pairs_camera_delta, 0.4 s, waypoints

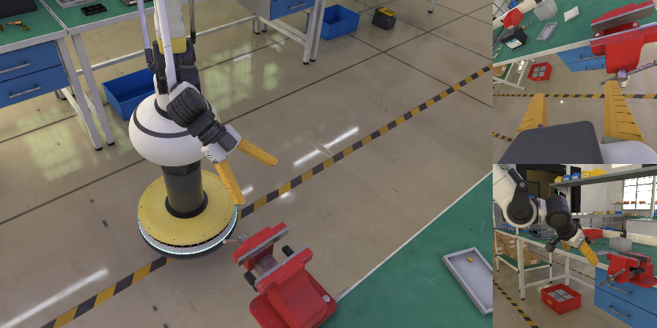R 33 51 933, 66 70 28, -60 71 -36, 111. Camera 1627, 2 -70 -71

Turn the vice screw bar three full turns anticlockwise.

position x=+49 y=+41 z=+14 rotation rx=+0.0 ry=+0.4 rz=+0.0
